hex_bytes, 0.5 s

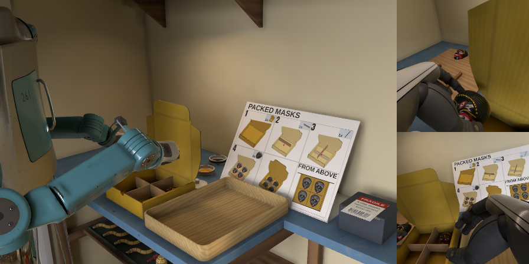R -128 359 942, -41 58 70, 86 0 51, 34, tips 15 22 124, 24 71 125, 6 71 125. L -225 468 1263, 59 81 6, 11 -1 -99, 38, tips 16 -12 125, 16 -85 126, 6 -45 63. Base. Camera 571, -1 29 96, 100 3 0

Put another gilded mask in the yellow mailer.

800800800800800800A5C80080080080080080080080080096E97CA279005E4674C43800800800800800800800800800800800800
